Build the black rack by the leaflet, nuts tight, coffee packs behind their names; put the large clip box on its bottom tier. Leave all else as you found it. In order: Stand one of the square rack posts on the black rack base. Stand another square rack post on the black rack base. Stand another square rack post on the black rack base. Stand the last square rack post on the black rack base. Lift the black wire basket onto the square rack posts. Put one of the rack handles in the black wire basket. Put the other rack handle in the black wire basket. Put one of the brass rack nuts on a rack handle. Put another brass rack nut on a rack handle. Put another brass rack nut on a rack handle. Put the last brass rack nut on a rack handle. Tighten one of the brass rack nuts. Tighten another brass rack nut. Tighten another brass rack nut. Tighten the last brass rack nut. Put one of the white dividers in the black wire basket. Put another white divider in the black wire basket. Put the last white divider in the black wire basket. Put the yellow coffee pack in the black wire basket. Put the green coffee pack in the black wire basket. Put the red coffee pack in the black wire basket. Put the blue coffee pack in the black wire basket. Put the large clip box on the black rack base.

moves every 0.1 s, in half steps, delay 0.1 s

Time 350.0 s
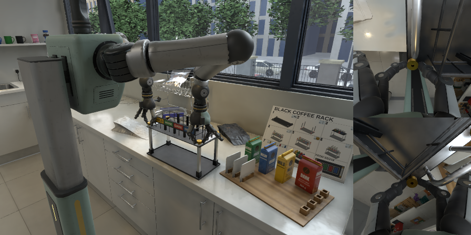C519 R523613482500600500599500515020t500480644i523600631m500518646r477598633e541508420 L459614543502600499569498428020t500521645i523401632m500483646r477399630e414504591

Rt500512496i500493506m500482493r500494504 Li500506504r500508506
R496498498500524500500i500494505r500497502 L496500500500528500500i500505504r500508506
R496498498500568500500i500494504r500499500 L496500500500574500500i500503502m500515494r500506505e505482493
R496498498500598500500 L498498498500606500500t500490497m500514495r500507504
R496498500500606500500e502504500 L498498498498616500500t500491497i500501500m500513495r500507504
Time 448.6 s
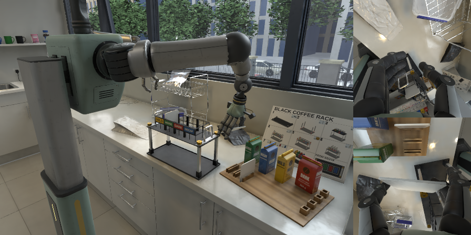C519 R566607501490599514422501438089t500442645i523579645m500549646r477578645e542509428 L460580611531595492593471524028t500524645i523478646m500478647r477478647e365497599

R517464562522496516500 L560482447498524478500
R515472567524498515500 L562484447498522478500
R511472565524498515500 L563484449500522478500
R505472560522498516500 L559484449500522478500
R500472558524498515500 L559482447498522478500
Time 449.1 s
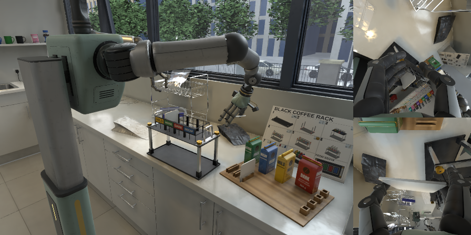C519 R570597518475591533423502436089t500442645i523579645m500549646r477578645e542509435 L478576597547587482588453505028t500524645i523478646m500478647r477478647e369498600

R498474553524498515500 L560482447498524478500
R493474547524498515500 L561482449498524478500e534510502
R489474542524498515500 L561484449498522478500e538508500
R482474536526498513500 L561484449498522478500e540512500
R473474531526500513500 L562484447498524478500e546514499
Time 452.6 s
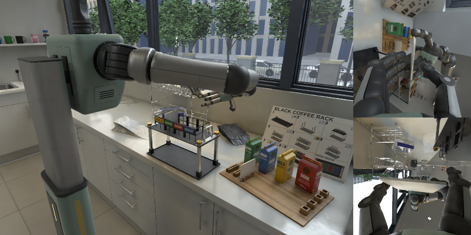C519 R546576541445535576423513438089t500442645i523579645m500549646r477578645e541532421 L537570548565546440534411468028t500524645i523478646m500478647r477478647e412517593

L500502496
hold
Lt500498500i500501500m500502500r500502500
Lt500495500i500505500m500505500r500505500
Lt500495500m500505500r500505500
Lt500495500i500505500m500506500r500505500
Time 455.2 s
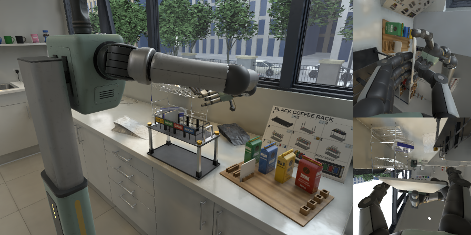C519 R546576541445535575423513437091t500441645i523579645m500550646r477578645e541532421 L538570547565546440534411468000t500511645i523493646m500494647r477494646e414518592

hold
Rt500499500m500500499
hold
Rt500495501i500502499m500505500r500502499
Rt500489501i500512493m500513501r500512493
Rt500487500i500516490m500519500r500514492
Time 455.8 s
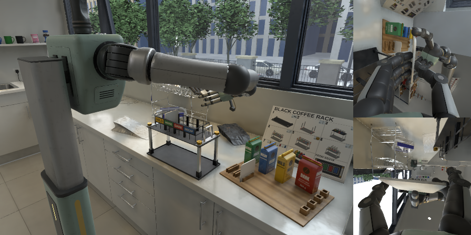C519 R546576541445535575423513437096t500438645i523579645m500552645r477578645e541532421 L538570547565546440534411468000t500511645i523493646m500494647r477494646e414518592

Ri500518488m500516500r500514492
Rt500495499m500509500r500512492
Ri500508494r500510493
R503492492t500498500i500505496r500508493
R515484474t500499500
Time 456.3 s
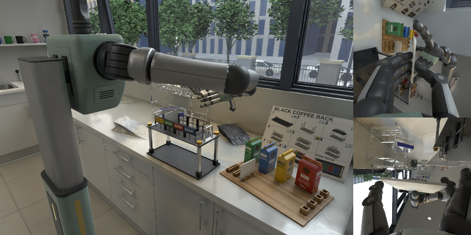C519 R546576541444535575423513437126t500425645i523599632m500571646r477599633e541532421 L538570547565546440534411468000t500511645i523493646m500494647r477494646e413518592

R526478459i500502498r500503497
R531476450t500501500
R529474451t500502500i500501499
R524478459t500502500
R517484474t500502500
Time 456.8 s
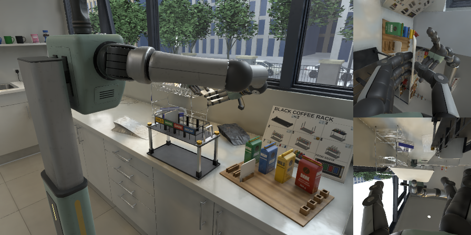C519 R554570530445535576423513438126t500426645i523602629m500571646r477603629e540528415 L538570547565546440534411468000t500511645i523493646m500494647r477494646e413518592

R505492489
R498496498
hold
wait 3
R494496501
hold
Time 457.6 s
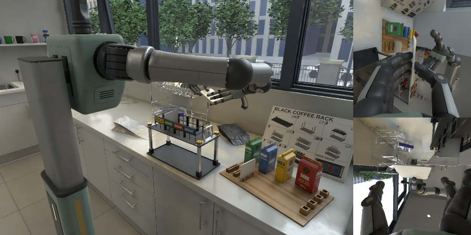C519 R556569527445535576423513438126t500427645i523603629m500571646r477603629e540526413 L538570547565546440534411468000t500511645i523493646m500494647r477494646e413518592

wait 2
Ri500499501r500499501
Rt500499500i500492507m500501501r500492507
Rt500498500i500482513m500502500r500482513
Rt500497499i500475515m500502500r500475515
Rt500498500i500478512r500478512
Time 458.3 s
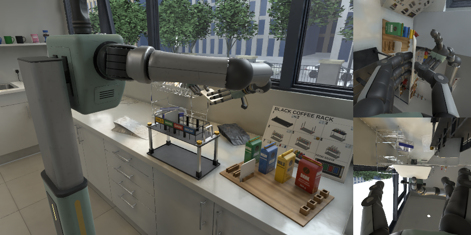C519 R556569527445535576423513438126t500426645i523592637m500573647r477592637e540526413 L538570547565546440534411468000t500511645i523493646m500494647r477494646e413518592

Rm500501500r500486507
hold
hold
hold
R508490483498500500500 L487498493505500506500
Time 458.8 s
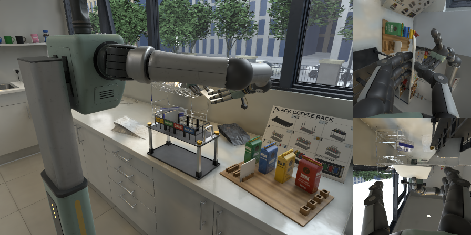C519 R556569527445535576423513438126t500424645i523575646m500574647r477574647e540526413 L538570547565546440534411468000t500511645i523493646m500494647r477494646e413518592

R519482468494502501500t500502500i500498500m500498500r500498500 L476498487511500513500
R522480461486506504500t500505500i500494500m500495500r500495500 L468498479518500520500
R520484462477510507500t500508500i500491500m500492500r500492500 L459498474523500524500
R518496466471512509500t500510500i500490500m500490500r500490500 L457498473525500525500e516428480
R513512470469514508500t500510500i500490500m500489500r500489500 L455500475527500527500e525430471
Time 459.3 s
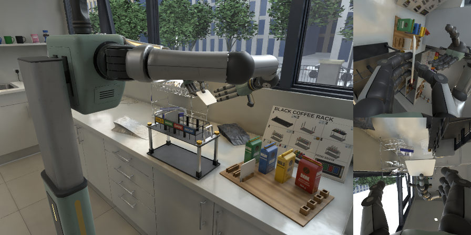C519 R562566519447543574419502441119t500430646i523567647m500567647r477567647e540521411 L531571542556564448547423456000t500511645i523493646m500494647r477494646e414508591

R511526473469518508500t500508500i500489500m500489500r500489500 L457500475527502527500e528436467
R507534473471520507500t500507500i500489500m500489500r500489500 L457502473525502527500r500505498
R505538473470520505500t500506499i500488500m500489500r500489500 L456500471527500527500
R505538473470520505500t500506499i500488500m500489500r500489500 L457500473527500527500
R507538473470520505500t500507499i500488500m500489500r500489500 L455500473527500527500
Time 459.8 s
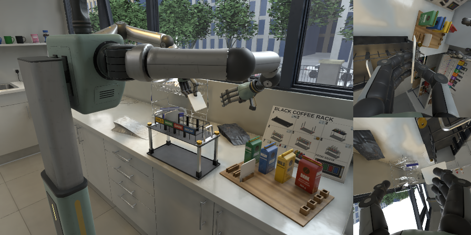C519 R566575511456559567411481459092t500442646i523551647m500551647r477551647e539519409 L519572535537587467563451440000t500510644i523493646m500494647r477494646e420490583

R507540475470520505500t500508500i500488500m500489500r500489500 L457500473525500527500
R506540477470520505500t500509500i500488500m500488500r500489500 L457502473525500527500
R505538475470518505500t500510500i500488500m500488500r500488500 L459502472525502527500
R507538475472518505500t500511500i500488500m500488500r500488500 L459502472525502527500
R507538475472520505500t500510500i500488500m500488500r500488500 L461504474525500523500
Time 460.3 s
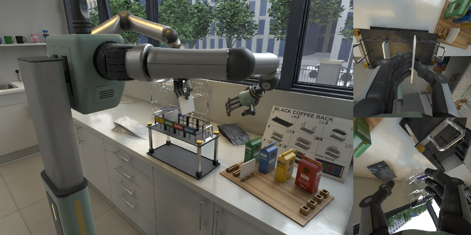C519 R569587504464574556407468483065t500452645i523534647m500534647r477535647e540519410 L508574528512599489571484431000t500510644i523493646m500494647r477494646e430479567

R507538475470520505500t500510500i500488500m500488500r500488500 L472512483518500516500
R506538477470520505500t500510500i500490500m500489500r500488500e508496531 L483520492509500509500
R506538479472522503500t500511500i500495500m500494500r500494500e507498523 L492514499502500504500
R507538477476524501500t500512500i500496500m500495500r500495500e503504510
R505538475477526496500t500512500 Le503500494
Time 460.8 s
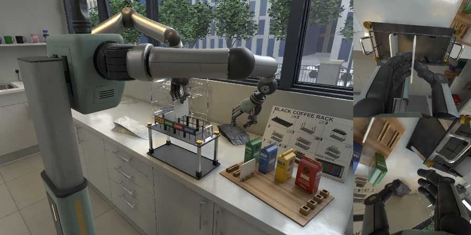C519 R572597497469585543408462508038t500464645i523520647m500520647r477520647e541519415 L503577525501600500572499430000t500510644i523493646m500494647r477494646e437476556

R505538471479528494500t500513500
R505538471481528494500t500503499i500498499m500498499r500498499
R507540471479530494500t500501500i500499500m500500499r500500499
R507538475479530494500t500503500i500500499
R507540477479528494500t500503499i500499500m500499500r500499500
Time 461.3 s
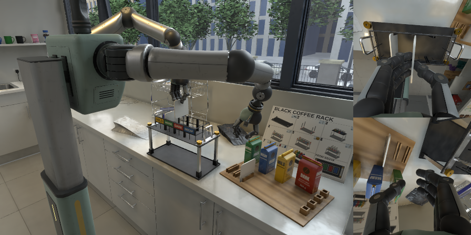C519 R575609490482593532413470539024t500476645i523517646m500517646r477517646e540521413 L503577525501600500572499430000t500510644i523493646m500494647r477494646e437476555

R506540477479528494500t500506499i500498500m500498500r500498500
R505538475479528494500t500502500i500501501m500500501r500500501
R507538475479528494500t500502500i500499500m500501500r500499500 L496498498
R507540473479528494500i500501500r500501500
R507538475479526494500i500501500m500501500r500501500
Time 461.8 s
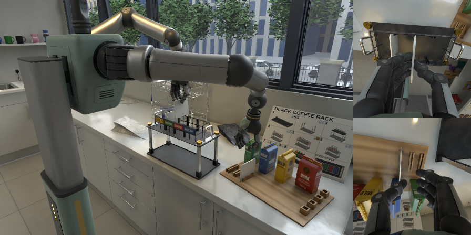C519 R578622482494599514428486568020t500480645i523517647m500517647r477517647e541524416 L503577525501600500572499430000t500510644i523493646m500494647r477494646e437476555

R506538477481526494500
R504530483485522496500
R502520486490516497500
R499508492494508499500
hold
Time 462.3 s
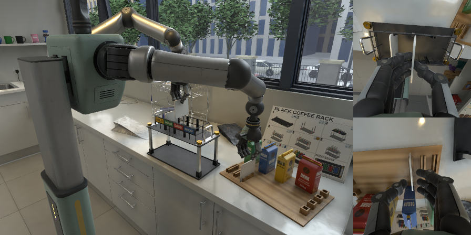C519 R580631477499600501443499582020t500480645i523518647m500518647r477518647e541528422 L503577525501600500572499430000t500510644i523493646m500494647r477494646e437476555

hold
L496508496504500504500
L497516494509500509500
L498510496509500507500
L498502498504500502500
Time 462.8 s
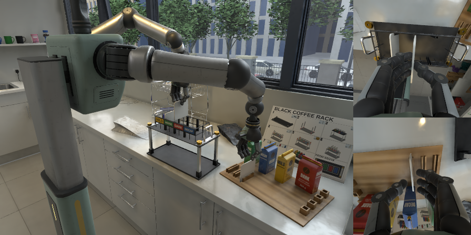C519 R580631477499600500443499582020t500480645i523518647m500518647r477518647e541528422 L503580524497600504572505430000t500510644i523493646m500494647r477494646e440477552

hold
hold
hold
hold
L496498498
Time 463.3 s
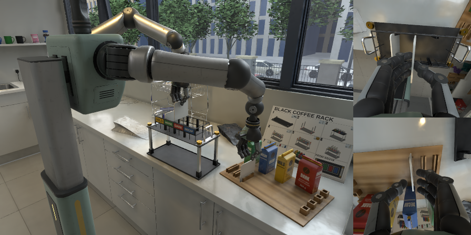C519 R580631477499600500443499582020t500480645i523518647m500518647r477518647e541528422 L503580525497600505572505431000t500510644i523493646m500494647r477494646e440477551

L494500499
hold
hold
L496502500
L496506500
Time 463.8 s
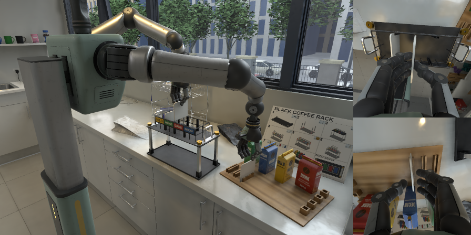C519 R580631477499600500443499582020t500480645i523518647m500518647r477518647e541528422 L503580524497600505572505430000t500510644i523493646m500494647r477494646e440477551

L498508500
L498508500
hold
hold
L494498499
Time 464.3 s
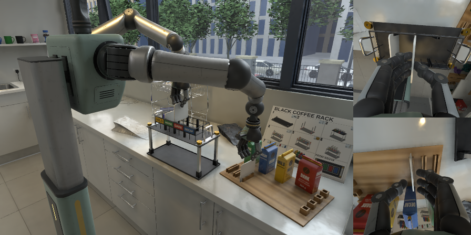C519 R580631477499600500443499582020t500480645i523518647m500518647r477518647e541528422 L503582525497600505572505431000t500510644i523493646m500494647r477494646e441478551

hold
L496500500
L498512500
L498526500
L496534500
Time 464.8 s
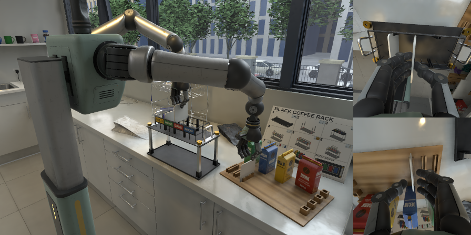C519 R580631477499600500443499582020t500480645i523518647m500518647r477518647e541528422 L503584524497600505572505431000t500510644i523493646m500494647r477494646e441479551

L496538500
L496542500
L496544500
L496534500
L496524500t500491496i500503499m500507497r500504499
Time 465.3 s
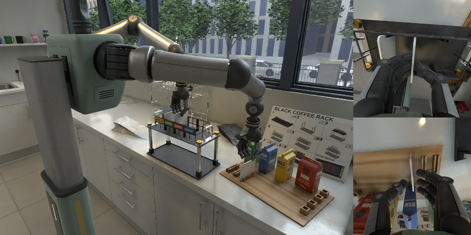C519 R580631477499600500443499582020t500480645i523518647m500518647r477518647e541528422 L503596525497600505572505431000t500510644i523493646m500494647r477494646e445486552

Lt500497499i500501500m500502499r500501500
Lt500501500i500499500m500499500r500499500
L496500500
Lt500501500i500499500m500499500
Lt500501500i500499500m500499500r500499500
Lt500503500i500497500m500497500r500497500
Lt500507500i500493500m500492500r500492500
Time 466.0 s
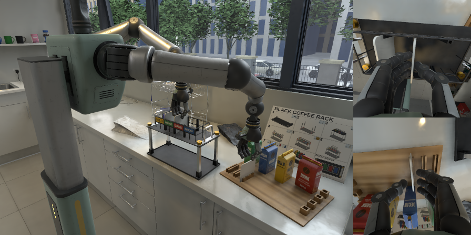C519 R580631477499600500443499582020t500480645i523518647m500518647r477518647e541528422 L503598525497600505572505431003t500512645i523491646m500492647r477492647e445488552

Lt500509500i500492500m500490500r500491500
Lt500506500i500493500r500492500
Lt500503500
hold
L498496498
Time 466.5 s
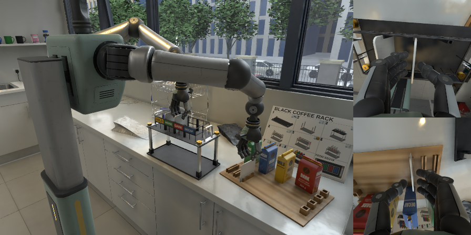C519 R580631477499600500443499582020t500480645i523518647m500518647r477518647e541528422 L503598525497600505572505431020t500520645i523483646m500482647r477483647e445488552

L498478498
L496456500500498500500
L494440503500490500500
L491434509500480498500
L481444532500472498500
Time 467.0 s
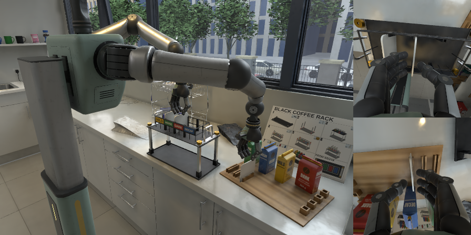C519 R580631477499600500443499582020t500480645i523518647m500518647r477518647e541528422 L503590525497600505574505433021t500520645i523482646m500482647r477482647e443483552

L470460558498466498500
L464468574498464498500
L461474579500464498500
L460476577500466500500
L460474577500466500500
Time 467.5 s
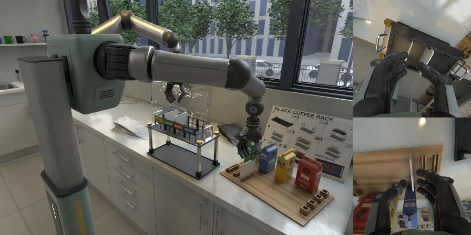C519 R580631477499600500443499582020t500480645i523518647m500518647r477518647e541528422 L496579540498600503591503459021t500520645i523482646m500482647r477482647e432478565

L460474577500464498500e452490540
L461476579500464498500
L461476579500464498500
L461476579500464500500
L461476579500466500500
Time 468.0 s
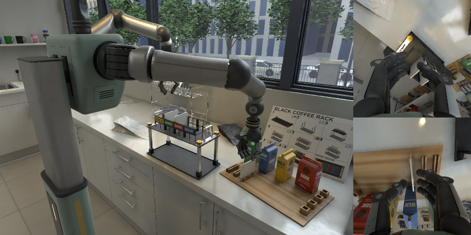C519 R580631477499600500443499582020t500480645i523518647m500518647r477518647e541528422 L487573560499600502599502488021t500520645i523482646m500482647r477482647e417476577

L462476577500466498500
L462476577500464498500
L462474577500464498500
L460474577500466498500
L462476579500466498500e470486503
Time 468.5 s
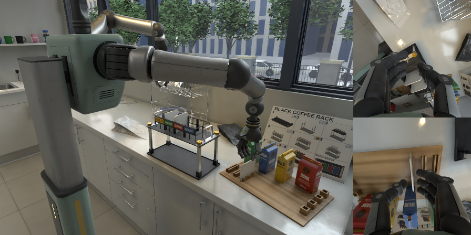C519 R580631477499600500443499582020t500480645i523518647m500518647r477518647e541528422 L476566584499600501597500525021t500520645i523482646m500482647r477482647e403476585

L462478575500466500500e477480494
L465478568500468500500e482490500
L472482555500476498500e487500506
L480488538500484498500
L488494519500490500500
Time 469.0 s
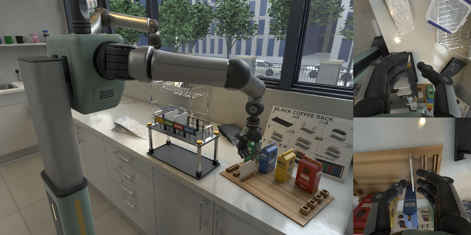C519 R580631477499600500443499582020t500480645i523518647m500518647r477518647e541528422 L468560603501600500585499552021t500520645i523482646m500482647r477482647e394473586

hold
hold
hold
L496498498
hold
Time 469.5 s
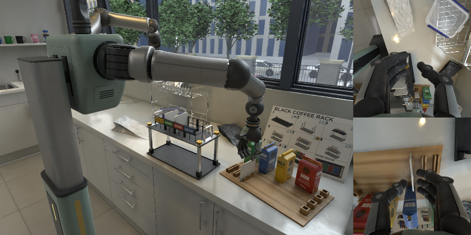C519 R580631477499600500443499582020t500480645i523518647m500518647r477518647e541528422 L467560606500600500583500556021t500520645i523482646m500482647r477482647e394473586

R496508500
R498530504500500498500
R498540504
R498536500
R498524500
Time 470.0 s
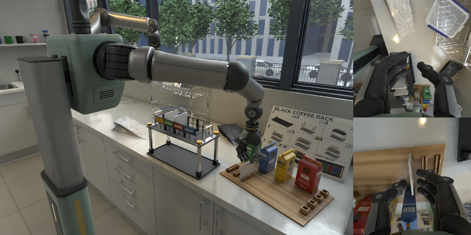C519 R580635477499600500443500582020t500480645i523518647m500518647r477518647e541531424 L466559606500600500583500556021t500520645i523482646m500482647r477482647e394473586

hold
R496498498
Rt500501500i500498500m500498500r500498500
Rt500504500i500495500m500495500r500495500
hold
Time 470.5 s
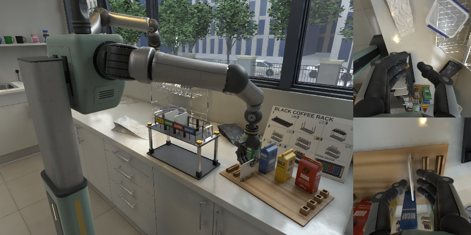C519 R580640477500600500443500582020t500480645i523518647m500518647r477518647e541532425 L466559606500600500583500556021t500520645i523482646m500482647r477482647e394473586

Rt500504500i500495500m500495500r500495500
Rt500504500i500495500m500495500r500495500
Rt500504500i500495500m500495500r500495500
Rt500504500i500495500m500495500r500495500
Rt500504500i500495500m500495500r500495500
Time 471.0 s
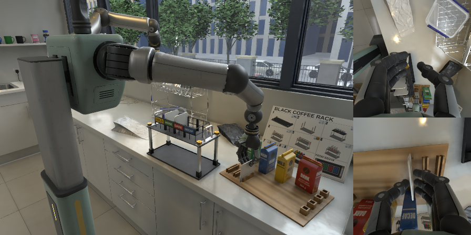C519 R580640477500600500443500582007t500486645i523510647m500511647r477511647e541532425 L466559606500600500583500556021t500520645i523482646m500482647r477482647e394473586

Rt500504500i500495500m500495500r500495500
Rt500501500i500499500m500499500r500499500
Rt500505498i500498499m500498499r500498499
Rt500510495i500496497m500496497r500496497
R498496500t500512494i500494497m500494497r500494497
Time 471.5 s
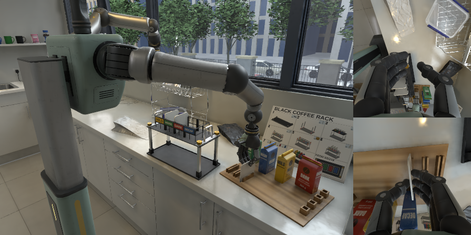C519 R580640477500600500443500582002t500488645i523507647m500507647r477507647e541532425 L466559606500600500583500556021t500520645i523482646m500482647r477482647e394473586

R498482500
R496464500t500512495i500494498m500494498r500493498
R496460498r500493497
R498464498t500511495
R498478498i500493497
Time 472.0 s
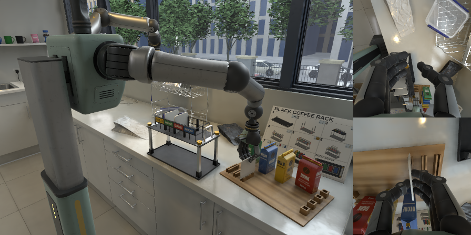C519 R580635478500600500443499582000t500489644i523506646m500506646r477507647e541530423 L467559606500600500583500556021t500520645i523482646m500482647r477482647e394473586

hold
hold
hold
R496474498
R496448498
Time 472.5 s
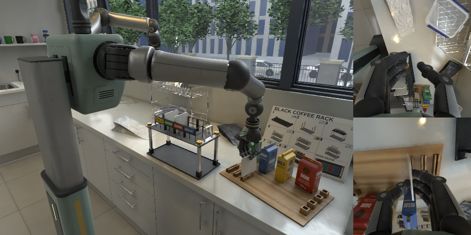C519 R581632478500600500443500582000t500490644i523507647m500506647r477506646e541529423 L467559606500600500583500556021t500520645i523482646m500482647r477482647e394473586

R498422500e504464496
R498404500e502442496
R496396500e500430498 Le506502499
R496392502e498426502
R492398505e494426505
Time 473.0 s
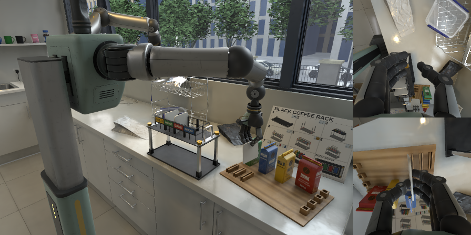C519 R580611477500600501443499582000t500490644i523507647m500506647r477506646e541516419 L466559606500600500583500556021t500520645i523482646m500482647r477482647e394473586

R485404508e493432507
R473414513500498502500e491440505
R462424520e491446511
R451438526500496502500e489448511
R439446533502494502500e489454509
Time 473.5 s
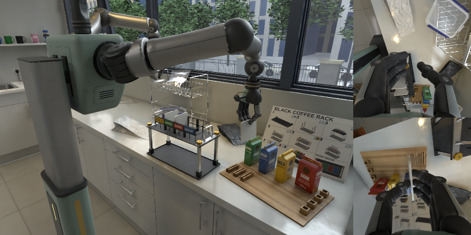C519 R575586480499600501442499582000t500490644i523507647m500506647r477506646e539499418 L466559606500600500583500556021t500520645i523482646m500482647r477482647e394473586

R428458538502492504500
R420468543502492504500e496478517
R413474548504492504500e493470523
R409474550504490504500e493472527
R409476550503490506500e497482530
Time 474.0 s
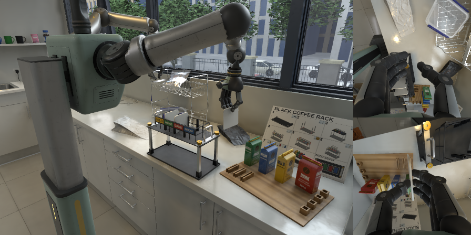C519 R556576491497600504437495577000t500490644i523507647m500506647r477506646e536489420 L466559606500600500583500556021t500520645i523482646m500482647r477482647e394473586

R409478550505492506500e498484534
R409478548504492504500
R409476548504492504500
R407476551505492506500
R413482548503492506500
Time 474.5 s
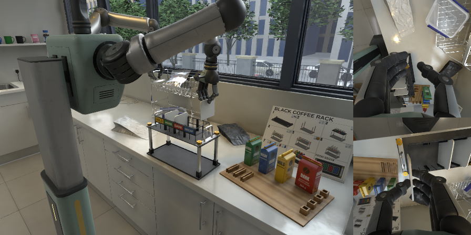C519 R531570505494600506431491572000t500490644i523507647m500506647r477506646e535484428 L466559606500600500583500556021t500520645i523482646m500482647r477482647e394473586

R432504538502494504500e497494545
R453528525502496502500
R475540511
R494538501502498502500
R500526496
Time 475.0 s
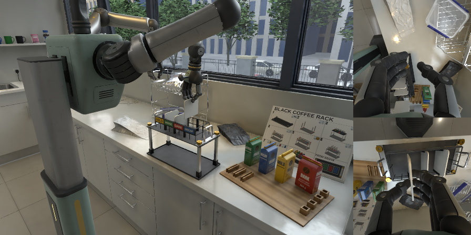C519 R515573515491599507428489568000t500490644i523507647m500506647r477506646e535484438 L466560606500600500583500556021t500520645i523482646m500482647r477482647e394473586

hold
hold
hold
R496502500496502498500
R496508502492504497500
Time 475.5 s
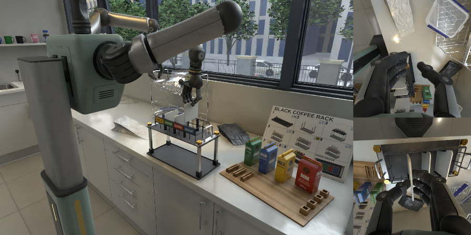C519 R515577514490599508427487567000t500490644i523507647m500506647r477506646e536486438 L466559606500600500583500556021t500520645i523482646m500482647r477482647e394473586

hold
hold
hold
R498498496
hold
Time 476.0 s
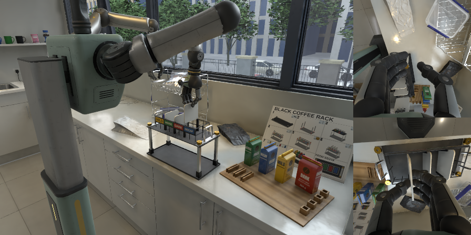C519 R515578515492600504428491569000t500490644i523507647m500506647r477506646e536486441 L466560606500600500583500556021t500520645i523482646m500482647r477482647e394473586

hold
R500500500m500493497r500494498
hold
R500500498
hold
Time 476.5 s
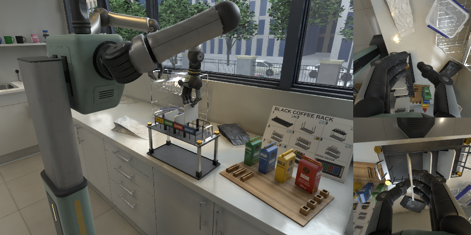C519 R515578515492600504428491569000t500490644i523506647m500506647r477506647e536486441 L466559606500600500583500556021t500520645i523482646m500482647r477482647e394473586

hold
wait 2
R498500500
hold
hold
R498502498
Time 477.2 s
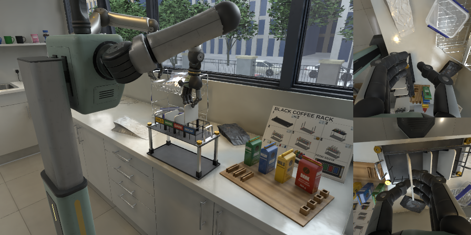C519 R515579515492600504428491569000t500490644i523506647m500506647r477506647e536486441 L466559606500600500583500556021t500520645i523482646m500482647r477482647e394473586

R498506498
R498508498
R498508498
hold
R498500498
